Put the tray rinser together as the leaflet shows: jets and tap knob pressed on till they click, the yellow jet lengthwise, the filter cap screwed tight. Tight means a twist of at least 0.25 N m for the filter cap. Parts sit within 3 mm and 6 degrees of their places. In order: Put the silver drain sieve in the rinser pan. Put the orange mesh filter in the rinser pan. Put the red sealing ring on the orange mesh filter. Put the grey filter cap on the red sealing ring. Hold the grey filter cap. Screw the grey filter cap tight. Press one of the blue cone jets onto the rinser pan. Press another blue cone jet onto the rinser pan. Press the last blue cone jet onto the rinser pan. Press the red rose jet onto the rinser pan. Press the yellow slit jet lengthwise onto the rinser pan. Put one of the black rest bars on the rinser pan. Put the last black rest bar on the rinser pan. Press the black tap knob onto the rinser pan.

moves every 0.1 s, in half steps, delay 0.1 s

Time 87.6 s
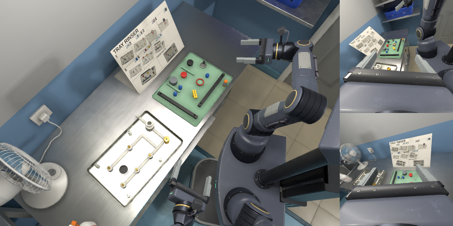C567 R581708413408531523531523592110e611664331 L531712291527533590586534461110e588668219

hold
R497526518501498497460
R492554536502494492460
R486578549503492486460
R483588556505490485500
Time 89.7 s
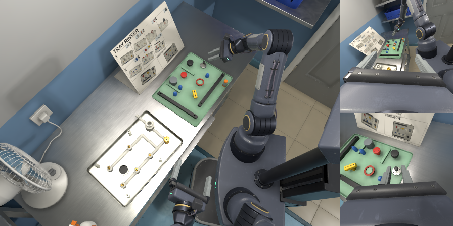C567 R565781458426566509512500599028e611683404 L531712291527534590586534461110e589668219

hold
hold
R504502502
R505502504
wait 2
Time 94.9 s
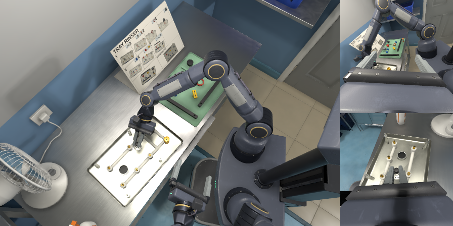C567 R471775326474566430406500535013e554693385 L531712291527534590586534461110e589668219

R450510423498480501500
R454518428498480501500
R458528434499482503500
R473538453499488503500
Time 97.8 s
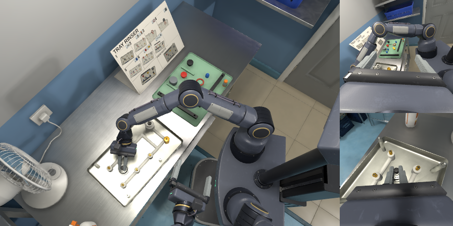C567 R456791304489566425401500514013e532717367 L531712291527534590586534461110e589668219

R504510500
R504508500
hold
R504502502
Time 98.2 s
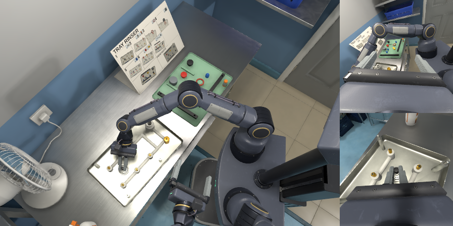C567 R456793304489566425401500514013e531718367 L531712291527534590586534461110e589668219

hold
hold
R504502502500500500512
hold
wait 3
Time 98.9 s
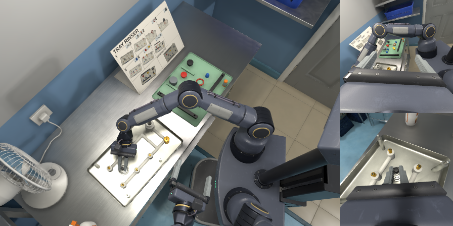C567 R456793304489565425401500514022e531718367 L531712291527534590586534461110e589668219

hold
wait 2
R507474503500494500500
R510450505500486500509
R523440514501476502500
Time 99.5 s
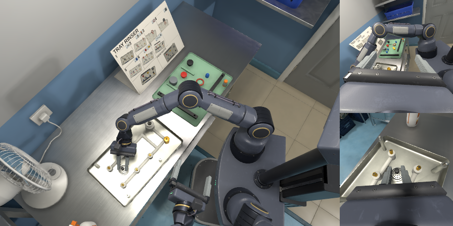C567 R456789305492566425401500511025e532718367 L531712291527534590586534461110e589668219

R536446522500468500500
R546454535500464500500
R553464542500464500500
R562474548500464500500
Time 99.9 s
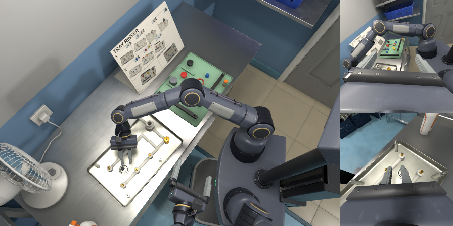C567 R464779310509566425401500488025e533715368 L531712291527533590586534461110e589668219

R567480552500462500500
R573486558502462499500
R575492561502462499500
R579496564500462500500
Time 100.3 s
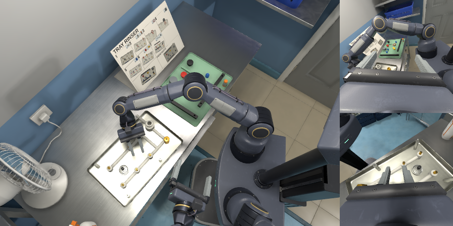C567 R478775321529567431408500461034e536711372 L531712291527533590586534461110e589668219

R580498565500462500500
R581500567502462499500
R579502568502462499500e511496521
R579502568500462500500
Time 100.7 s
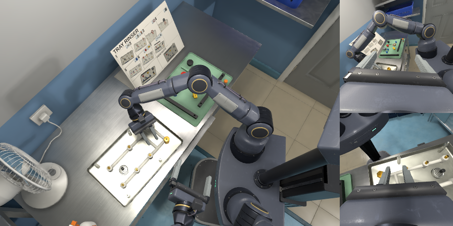C567 R494774335546567442422500437034e540707378 L531712291527533590586534461110e589668219

R578500569500462500500
R580500570500462500500
R576500567500462500500
R578502569500462500500
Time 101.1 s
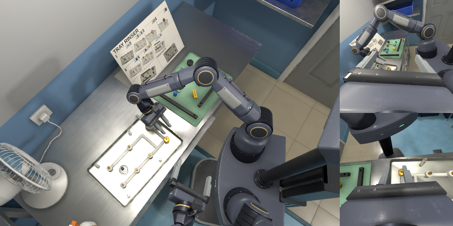C567 R510774350560567457442499418034e546702384 L531712291527533590586534461110e589668219

R579502571502462499500
R577500572501462502500
R576500570501462502500
R576502570500462500500
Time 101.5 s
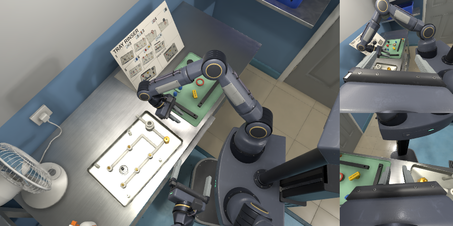C567 R526774365569568476468499405034e553696387 L531712291527533590586534461110e589668219

R573502570500462500500
R571502571501464502500
R573500570501462502500
R572502568500462500500
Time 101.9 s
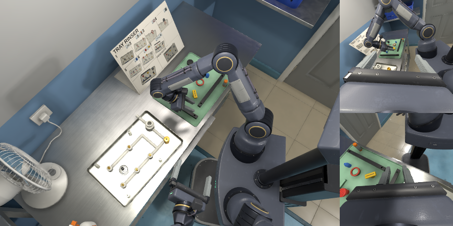C567 R542774380573568496494500400034e563689390 L531712291527533590586534461110e589668219

R571502571500462500500e541480512
R572502572501464502500
R571500571501464502500
R570500569500462500500
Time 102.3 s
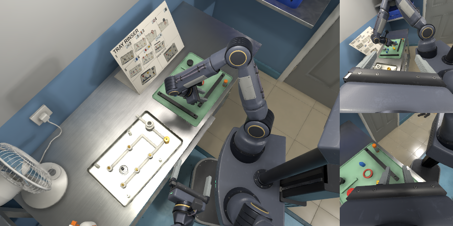C567 R557775395571569516522500402034e574683393 L531712291527534590586534461110e589668219

R570502569500462500500
R569502570501464502500
R569504570501464502500
R566508567500464500500
